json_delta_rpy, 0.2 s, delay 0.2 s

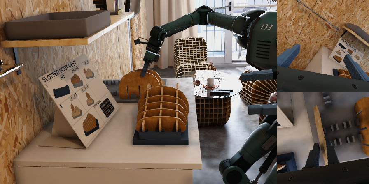R 541 -362 138, 38 -8 -92, -20 -98 1, 18. L 354 508 298, 97 -23 -7, -19 -92 35, 110. Base. Camera 646 1229 546, -4 -95 -30, -100 6 -5

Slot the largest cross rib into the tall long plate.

{"right": {"position": {"x": 0.1, "y": 0.3, "z": -0.5}, "rotation": {"roll": -0.2, "pitch": 0.1, "yaw": 0.0}, "grip": 0.00}}
